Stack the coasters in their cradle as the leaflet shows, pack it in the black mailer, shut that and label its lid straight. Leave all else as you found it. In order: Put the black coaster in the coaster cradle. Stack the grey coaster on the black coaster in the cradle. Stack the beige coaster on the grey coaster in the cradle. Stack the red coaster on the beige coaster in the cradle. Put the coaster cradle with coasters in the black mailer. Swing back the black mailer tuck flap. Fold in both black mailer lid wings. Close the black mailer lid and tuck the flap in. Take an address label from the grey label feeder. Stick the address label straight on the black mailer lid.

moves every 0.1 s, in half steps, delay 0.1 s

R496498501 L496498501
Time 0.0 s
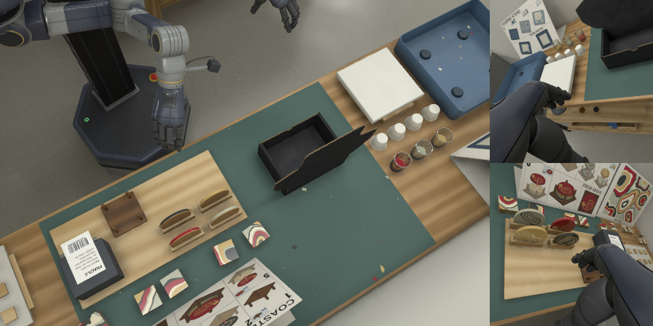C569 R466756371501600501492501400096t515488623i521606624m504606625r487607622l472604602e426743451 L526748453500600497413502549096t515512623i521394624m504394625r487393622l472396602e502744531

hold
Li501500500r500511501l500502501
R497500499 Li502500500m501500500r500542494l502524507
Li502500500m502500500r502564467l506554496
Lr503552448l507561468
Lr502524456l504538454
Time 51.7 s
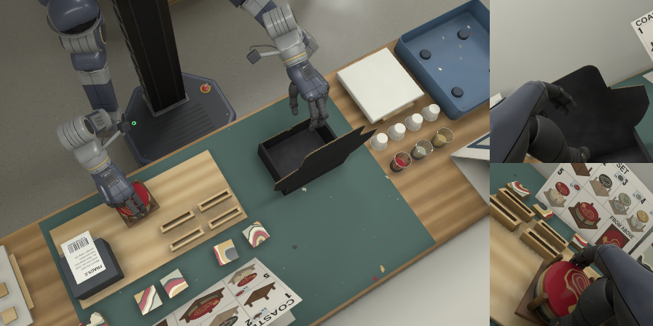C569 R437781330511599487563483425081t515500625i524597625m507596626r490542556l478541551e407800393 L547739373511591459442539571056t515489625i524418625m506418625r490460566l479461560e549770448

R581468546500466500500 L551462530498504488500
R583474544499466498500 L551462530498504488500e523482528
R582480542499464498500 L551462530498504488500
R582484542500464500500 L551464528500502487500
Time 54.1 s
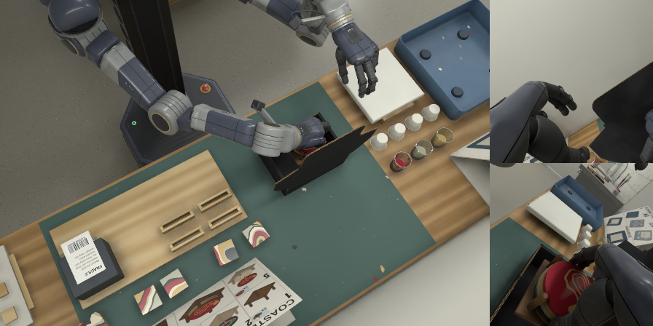C569 R551770371514599509585484551081t515500625i524597625m506596626r490542556l478541551e460754381 L573722386526587457455550574056t515489625i524418625m506418625r490460566l479461560e559761458

hold
hold
R496496501499500498500
hold
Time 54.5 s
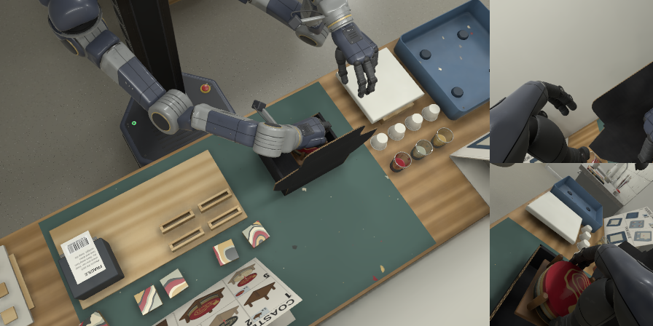C569 R551770371514599509585483551081t515500625i524597625m506596626r490542556l478541551e460754381 L573722386526587457455550574056t515489625i524418625m506418625r490460566l479461560e559761458

hold
hold
R497506499 L496498499
R497518499 L495498497
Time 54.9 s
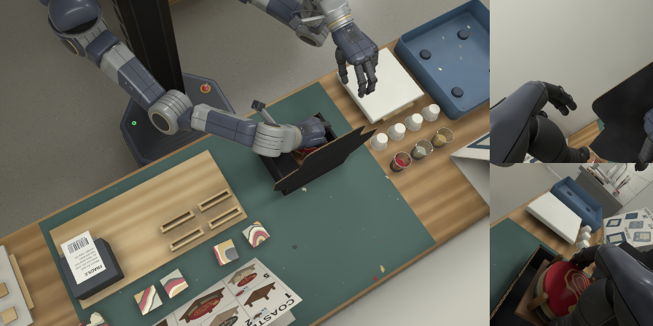C569 R551770371515599508584483551081t515500625i524597625m506596626r490542556l478541551e460754381 L573722386526587457455550574056t515489625i524418625m506418625r490460566l479461560e559761458

R497540499 L489496485
R497558499499500498500 L484492467
R496570499 L475486439
R496570499 L468484416
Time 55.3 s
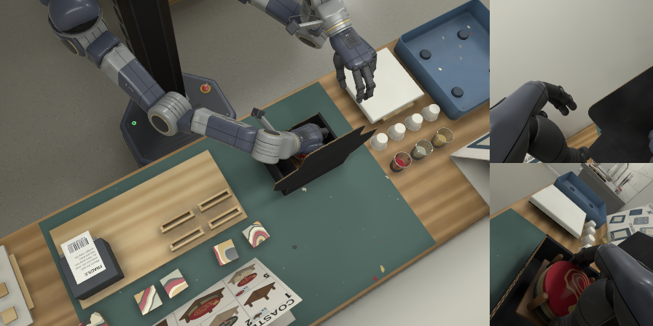C569 R552781371515598508584483551081t515500625i524597625m506596626r490542556l478541551e458758382 L571722380525587457455550574056t515489625i524418625m506418625r490460566l479461560e558760456

R496556501 L472488408e488468449
R497540503 L482492415
R499522503 L496496440
R496508501 L505498463
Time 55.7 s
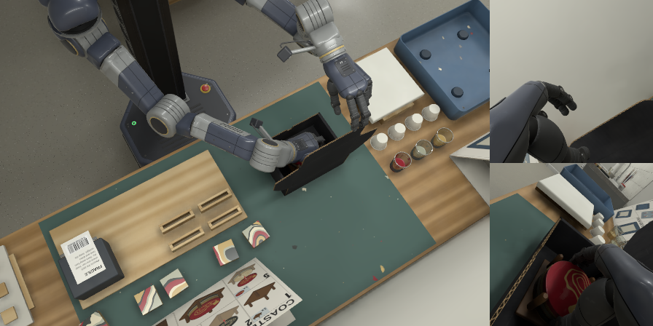C569 R552793371515598508584483551081t515500625i524597625m506596626r490542556l478541551e457764384 L566720361525587458455549575056t515489625i524418625m506418625r490460566l479461560e556753445

R496498501 L505500484
hold
hold
hold
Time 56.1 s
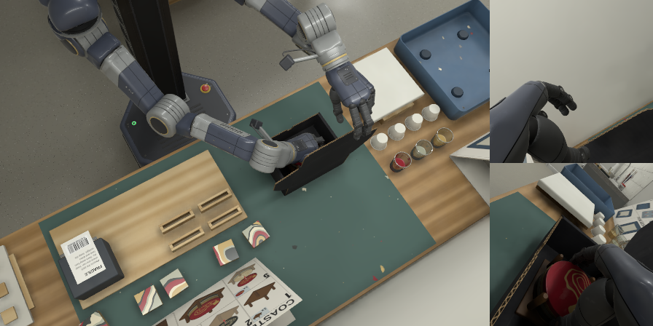C569 R552794371516598508584482551081t515500625i524597625m506596626r490542556l478541551e456765384 L567720358526587457455550574056t515489625i524418625m506418625r490460566l479461560e555752443

R496500501t501517501i499489501m500491500 L496502501t500495500i500505500m500505500
Rt500499500i500499500m500499500 L496506501
Rt500499500i500501500m500501500 L498512501t500495500i500505500m500505500
Rt500498500i500503500m500503500 L498518501t500496500i500505500m500505500
Rt500498500m500504500 L496524501t500496500m500505500
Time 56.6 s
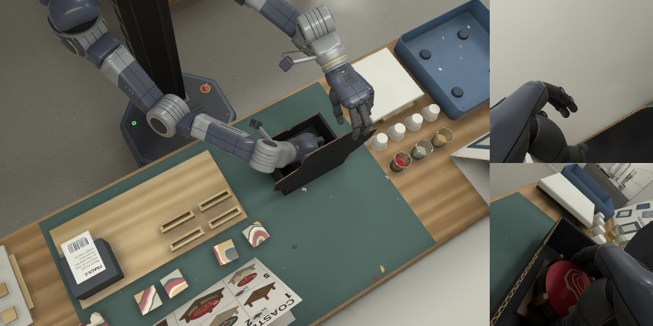C569 R552794371516598508584482551086t515497625i524598625m506598625r490542556l478541551e456765384 L567722358526587457455550574047t515484625i524423625m506422625r490460566l479461560e555754443

Rt500495500i500504500m500505500r500499502l500499501 L496524501t500496500i500505500m500505500
R498496501t500494500m500504500r500498506l501497503 L496524501t500496500i500504500m500505500
R498488501m500502500r500499505l501498505 L496524501t500496500i500504500m500505500
R496470501r500499503 L498522501t500495500i500504500m500505500
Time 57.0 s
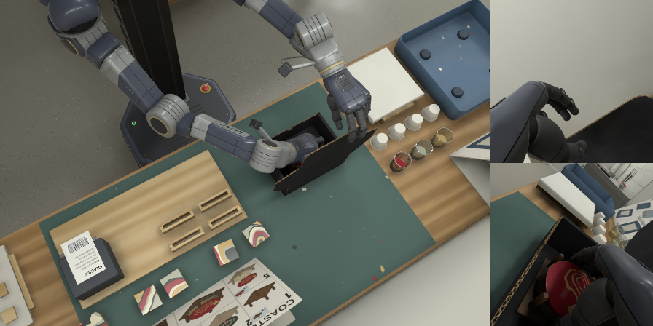C569 R552794371515598508584483551096t515492624i524603625m507603626r490541558l478540552e456765384 L567727358526587457455550574036t515480625i524428625m506428625r490460566l479461560e554758445

R496452501499504498500r500500502l500500502 L498518501t500495500i500504500m500505500
R494434502500512494500r500500502l500500502 L496510501t500495500i500504500m500505500
R492426500503518489500r500500502 L496504501t500495500i500504500m500505500
R485436498504526486500r500500502 Lt500495500i500504500m500505500
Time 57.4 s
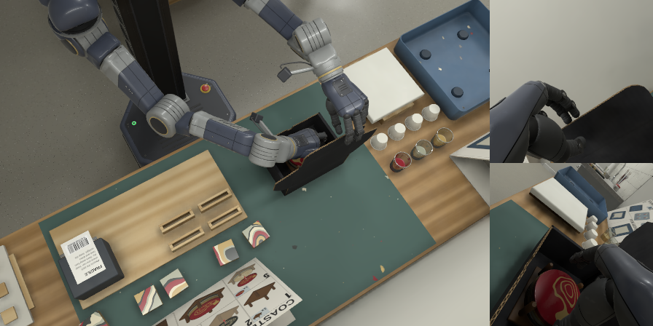C569 R551782371519598507587480546096t515491624i524603625m507604626r490541563l478539557e455765383 L567732358526587457455550574024t515474625i524434625m506436625r490460566l479461560e553762446

R476454497505530484500r500500502l500500502e466546498 Lt500495500i500504500m500505500
R467472495505532482500r500500502 Lt499495500i500504500m500505500
R463482495503532482500r500500502 Lt499495500i500504500m500505500
R463486495503532482500l501500501 Lt500495500i500504500m500505500
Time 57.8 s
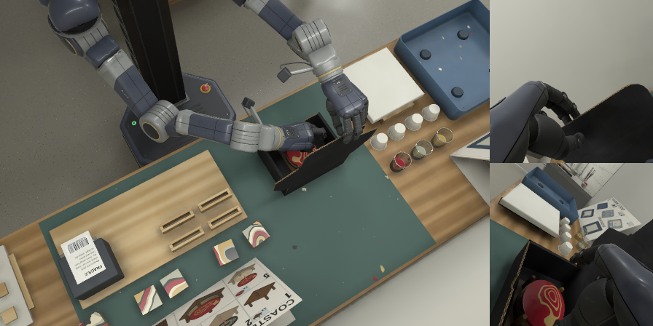C569 R548773370531595505591469527096t515491624i524603625m507604626r490540565l478539558e449774383 L567732358526587457455550574014t515468625i524438625m506441626r490460566l479461560e553762446

R465488494505532482500 Lt500494500i500505500m500505500
R465488494505532482500 Lt500494500i500505500m500506500
R465488494503530482500 Lt500494499i500505500m500501499
R469494495504528484500 Lt500500499i500505500
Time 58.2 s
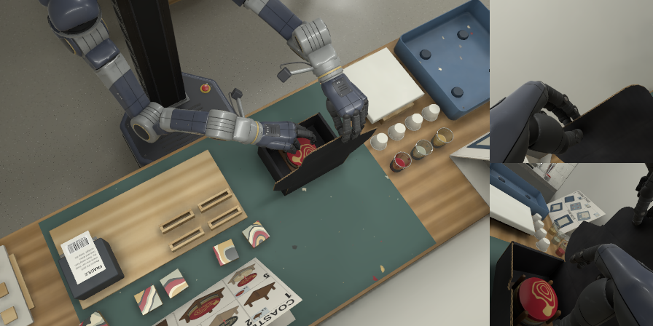C569 R540770368546589497589454500096t515491624i524603625m507604626r490540566l479539559e438788391 L567732358526587457455550574003t515463625i524444625m506446627r490460566l479461560e553762446

R474502498503522489500 Lt500496499i499501500m500503499
R483516499502514493500 Lt501484495i498506498m499510497r500500499l500500499
R492524500 Lt503471488i497511494m499514493r500500497l500500497
R496522501 L495500506495500497500t505464482i496516492m498518489
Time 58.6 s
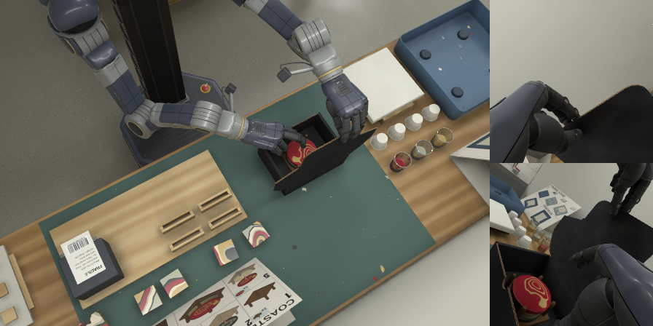C569 R535771367552585492584447487096t515491624i524603625m507604626r490540566l479539559e434793395 L567732358526587457455550574001t515462625i524445626m506446626r490460566l479461559e553762446

R498516501 L491502511489500493500r500500497
L486504521481500487500i497515493r500500497l501499498
R500508500500500500500 L484508528474500485500t505467483m497518489l501499498e482562543
R501508502 L482514531472500484500r500500497l501499498e472572551
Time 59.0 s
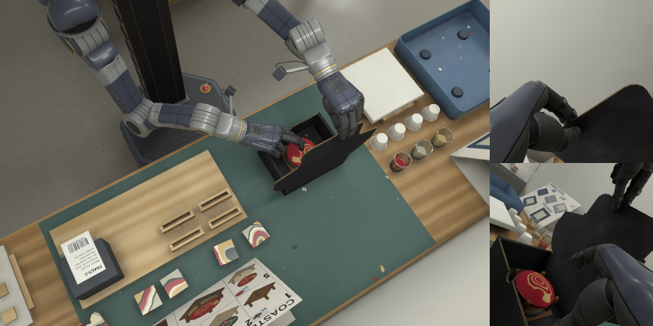C569 R535774367552585492584447487096t516492624i524603625m507604626r490540566l479539559e433794396 L566732360530582450458558570000t514459624i521446625m507447626r490460562l479460556e551768450

Rt499498500 L484520528471500482500r500500497l500500498e458580553
L484526524469500482500e443584553
Rt500497499 L486532521469500482500t504469484m497520488r500499497l500500498e431584555
L489540518471500482500
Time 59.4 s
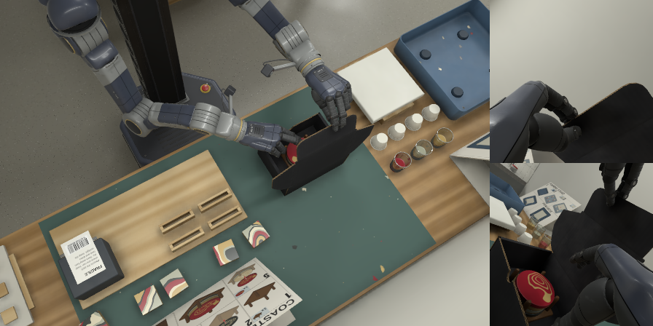C569 R535774367552585492584447487096t515493624i524603625m507604626r490540566l479539559e433794396 L562734366540563433467578554000t515458624i522445625m508446626r490460559l479460554e543784461

Rt500496499 L491546513474498483500
Rt500495498 L496548508474498485500t504471485i497518492r499499499l500499499
L497546505474500485500
Rt500495498 L499538504482500489500
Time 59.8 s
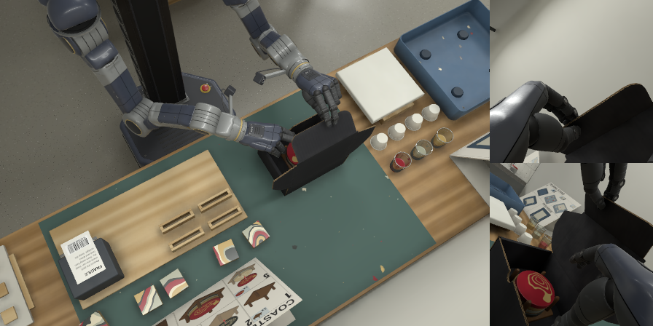C569 R535774367552585492584447487096t515493624i524603625m507604626r490540566l479539559e433795396 L560739369547540422479591535000t514458624i521446625m506446626r490459557l479459552e524800472

Rt500494498 L501526504490500495500t506469484r500499499l500499499
L503516501495500497500
Rt500494498 Lm499518490r500499499
Rt500493498
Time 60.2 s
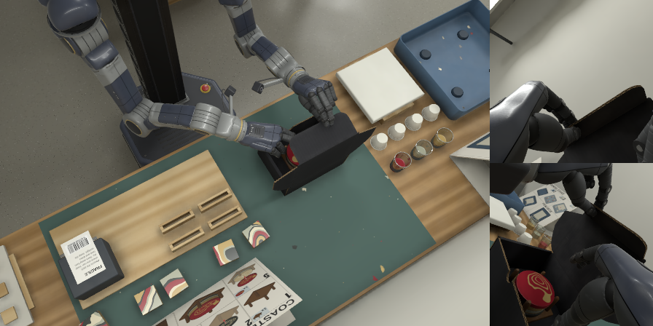C569 R535774367552585492584447486096t515492624i524603625m507604626r490540566l479539559e433795396 L559743370549528418486596525000t513459624i517447624m506447625r490458556l478458551e513804476

hold
Rt500501499i500495500m500496499 Lt504475489i503514494m499514493
Rt500504500i500489500m500489500 L504512499t501491497i501505498m500505498
R498510501t500506500i500495500 L504518499501500502500t500501500i498499500m499500500
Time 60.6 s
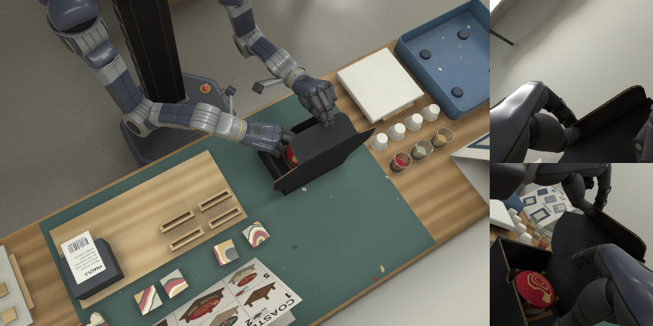C569 R535774367552585492584447487096t515491624i524602625m507603625r490540566l479539559e433794396 L559743370549528418486596524000t514459624i519447624m507447625r490457556l478458551e513804476

R498510501t500508501i500495500m500494500 L501530496500500500500t498501499i496497500m497498500
R498510501t500506501i500499500m499500500 L503538497498498501500t499502499i498497500m499497500
R496508501t500508501i499495500m500498500r500500499 L503542497498500501500t500503500i499496500m499496500
R496508501t500513501i499492501m500493500r500500497l500500498 L503540495t501513500i500487500m500487499r500501504l501502503
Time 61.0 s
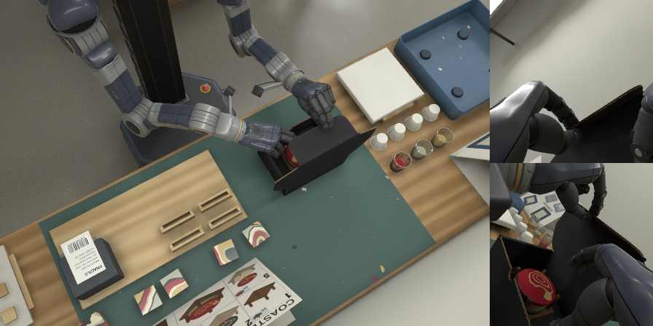C569 R534774367552585492584448486079t515499624i524594625m506593625r490540566l479539559e432795397 L559748371550527417486596523002t514462624i518444625m506444626r490457556l478458551e508806477

R496508501t500516501i499491501m500491500l500500497 L503526497t501520500i502481500m500477498r500501503l501503504
R494504502t500497499i500502500m500501500r500500501l500500501 L502506499503500503500t501525500i502474501m501473498r500502507l500501504
R492492502m500505500l500500502 L500476500508500504500t500526500i505468499m501469497r500501504l500501502
R492480500l500500502 L499452503511500507500i506471497m501483500l501502503
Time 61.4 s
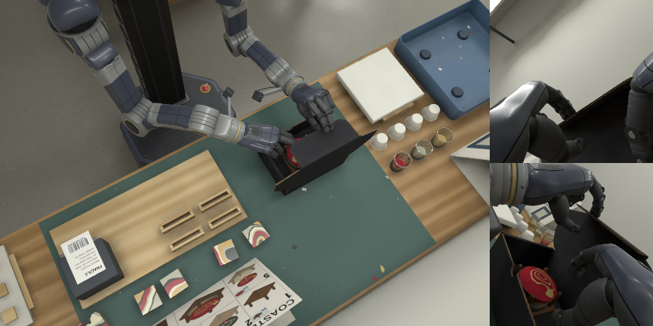C569 R534776367552585492584447487060t515512626i523586626m506587625r491540564l479539558e431796397 L560753370549527417486596523043t515480624i519423625m505422624r490459560l478460554e505806479

R486466490499506498500 L496440508516500510500t500510500i507480497m500494501r500500502l501502503
R474456477499512496500 L492438515521500512500i502500500m500503502r500500502
R455462457498518494500 L495448531523502514500i499511502r500500502e596458493
R442472441497524490500 L504466547523508512500i498512502r500500502l500499501e586456515
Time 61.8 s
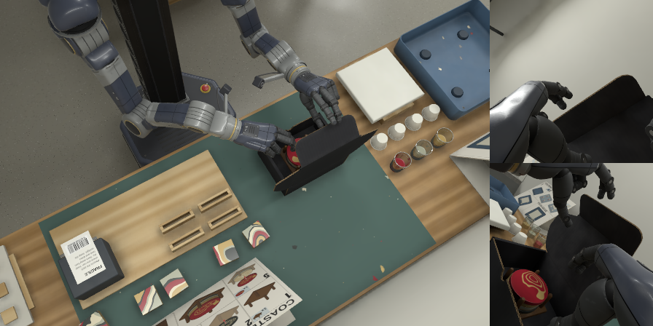C569 R529768363553584488582445482076t515502624i523592626m506592625r491540566l479539559e431795396 L559740372546542422478591536081t515498625i525398624m506407625r490460564l479462558e526799475

R439480433497528490500 L529498554522514510500r500500502e559466549
R445480429495530491500 L553524557519520507500l500499501e536474577
R467472427495530489500 L568538558515524508500i500501500e524474591
R492466425495528489500 L573544555513524509500e523468589
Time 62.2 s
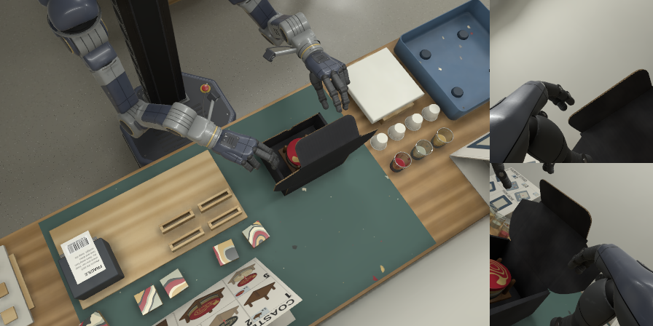C569 R518764350555580476573440469076t515502624i523592626m506592625r491540566l479539559e427797397 L565741383536555425477583551076t515499625i524407625m506408625r490460566l479461559e535794484

R517462426495524491500 L576540542513524507500e530460568
R536462428496518493500 L576536523514522506500e541454538
R553472435497512497500 L576528489516520505500e557446503
R561484446 L576518460516520504500
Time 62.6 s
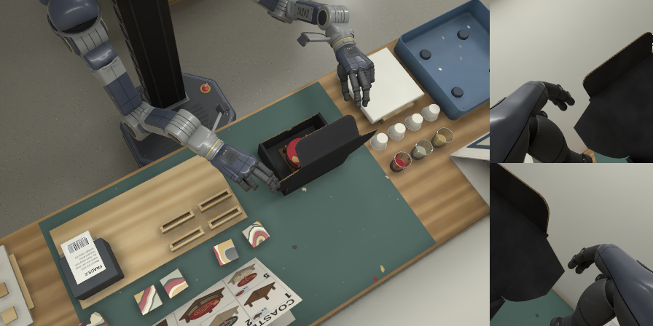C569 R521756333555575463563434458076t515502624i523592626m506592625r491540566l479539559e433792392 L582751391520565427483576563076t515499625i523408625m506408625r490460566l479461559e541786499

R551492463499502498500 L569510439514518504500
R534498481 L562506431511512503500
R515498493 L546500425507506502500
R502498499 L528496422504502499500e530458436
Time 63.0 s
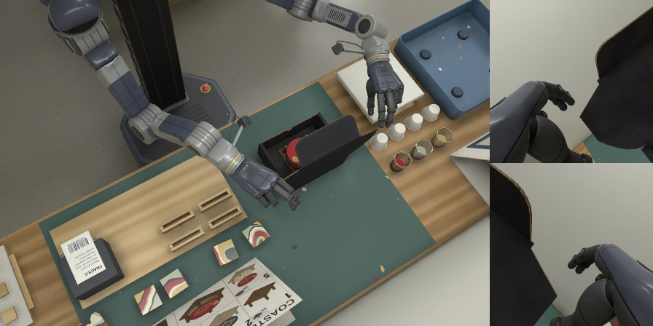C569 R532754323554575462561434457076t515502624i523592626m506592625r491540566l479539559e440785387 L598754380509573432490568573076t515499625i523408625m506408625r490460566l479461559e555773489

L512496438
L502498458500500500500
L498500480
L496498495
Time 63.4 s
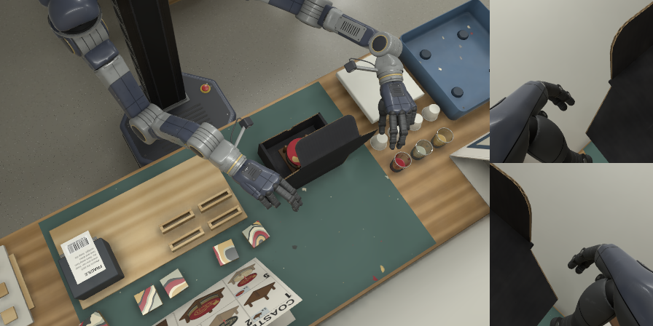C569 R533754323554575462561433457076t515502624i523592626m506592625r491540566l479539559e440784387 L602754366508575434491567574076t515499625i523408625m506408625r490460566l479461559e560766478

hold
hold
hold
hold
R496500499
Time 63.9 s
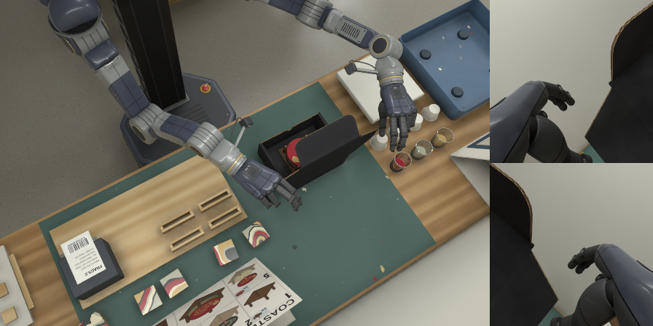C569 R533754323554574462561433457076t515502624i523592626m506592625r491540566l479539559e440784387 L602754365508574434491567574076t515499625i523408625m506408625r490460566l479461559e560766477

hold
R496498499
hold
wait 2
R501498504 L493498498
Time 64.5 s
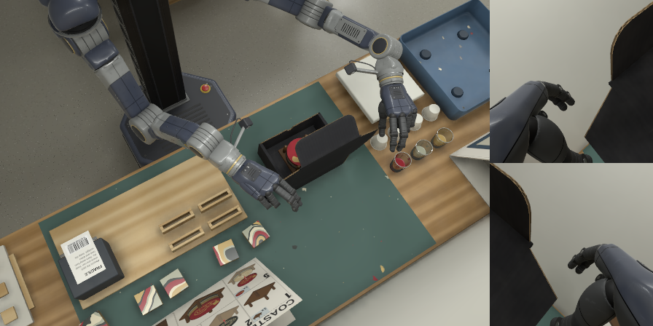C569 R533754323554575462561433457076t515502624i523592626m506592625r491540566l479539559e440785387 L602754365508574434491567574076t515499625i523408625m506408625r490460566l479461559e560766477

R507498508 L486498494
R510498518 L475498495
R511498528 L468498499
R507496536 L463496507
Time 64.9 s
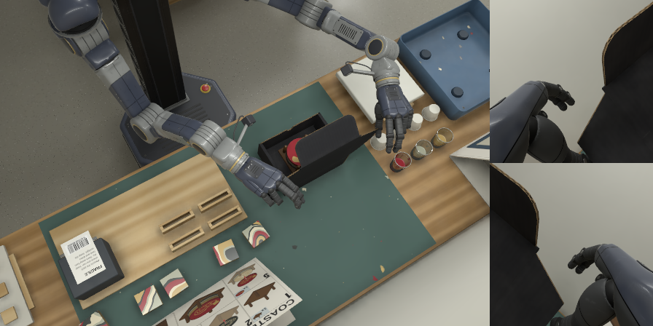C569 R535754325554575462561433457076t515502624i523592626m506592625r491540566l479539559e441784387 L599754364508574434491567574076t514499625i523408625m506408625r490460566l479461559e559766477

R502494539500498500500 L458494513500502500500t502500500
R503494545500494500500t504501501 L455492512500506500500
R510492547501490497500t508501501 L452492508500510500500t510497501e497504511
R516490545501488497500t512503502 L449492503499514503500t513495502e498502507
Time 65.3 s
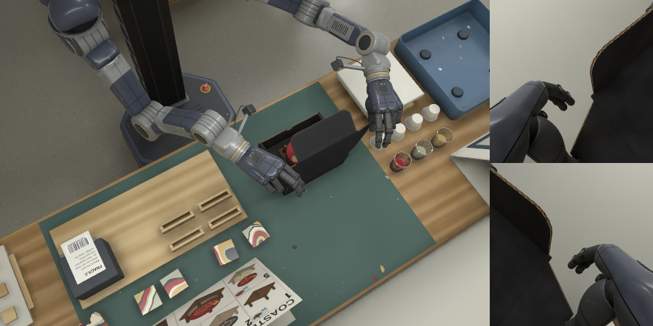C569 R535753333555575462563433459079t506498623i523592626m506592625r491540566l479539559e441786390 L592753367507575434493567574080t505503623i523408625m506408625r490460566l479461559e558769481

R517490541502486499500t513505502 L452492500499514503500t513494501
R518492538502484499500t510505501 L455492497501516502500t510494501
R518492536499482498500t507505501 L457490497500518500500
R515492535499482498500t502503501m500499500 L458492498498520501500
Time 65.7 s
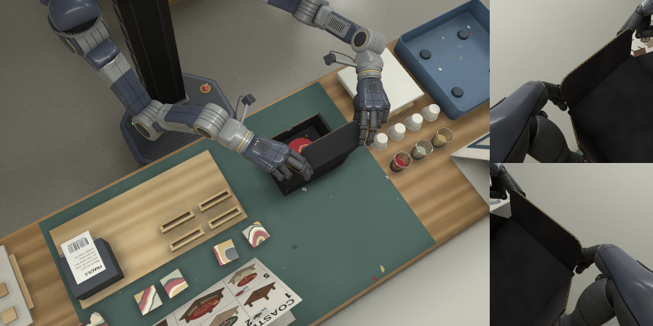C569 R540752342559575470567433467078t517500624i523592626m506592625r491540566l479539559e442785390 L582752368499575433502567575077t518499624i523407625m506408625r490460566l479461559e558769482

R511496534501482497500t499506501i500498500m500497500r500500499l500500499 L459496504498518501500
R499506536501484497500t498509501i500496501m500496500r500500497l501500497 L465504515498516501500t502496500
R487514538499486498500t499513501i500494501m500495500 L470512526498514501500t501496500
R480520538499484498500t500510500r500500497 L472520532498514501500t500496500
